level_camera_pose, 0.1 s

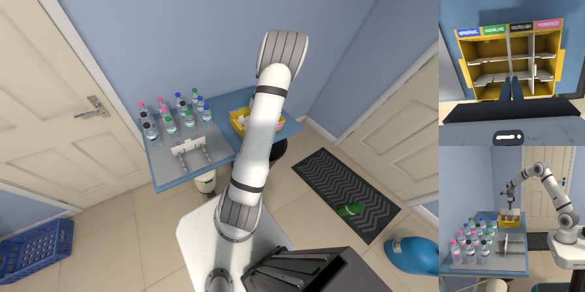R 237 540 689, -2 100 3, 90 0 44, 4. Base. Camera 692, 0 80 60, 100 0 0
R559635422498600503590500544004 B500500500

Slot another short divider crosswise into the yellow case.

R559636423500600501590500544000
